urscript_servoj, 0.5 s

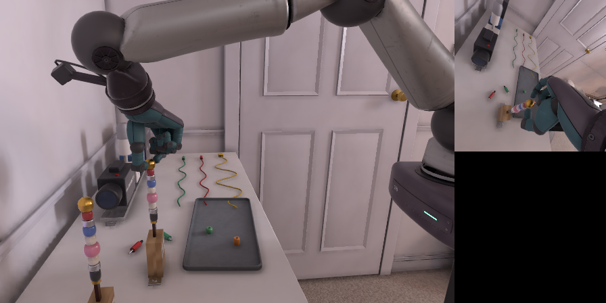R joints -17 54 -5 49 -27 97 122, 645 46 214, 0 0 -100, -30 -95 0, 15, tips 17 25 107, 18 68 108, 7 43 67, -10 41 59, -22 40 53. Torso joints 627. Base. Camera 507 572 401, 1 -96 -28, -100 -1 0
servoj([-0.2937, 0.9341, -0.0878, 0.8620, -0.4797, 1.6904, 2.1293])
rq_move(214)
set_thumb([0.017, 0.025, 0.107])
set_index([0.018, 0.068, 0.108])
set_middle([0.007, 0.043, 0.067])
set_ring([-0.010, 0.041, 0.059])
set_little([-0.022, 0.040, 0.053])
set_torso([0.627])
set_base([0.000, 0.000, 0.0000])

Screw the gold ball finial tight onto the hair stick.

servoj([-0.1938, 0.5981, 0.0491, 1.4443, -0.7742, 0.8993, 1.4880])
rq_move(217)
set_thumb([0.017, 0.026, 0.107])
set_index([0.017, 0.067, 0.108])
set_middle([0.007, 0.044, 0.074])
set_ring([-0.010, 0.040, 0.064])
set_little([-0.021, 0.040, 0.058])
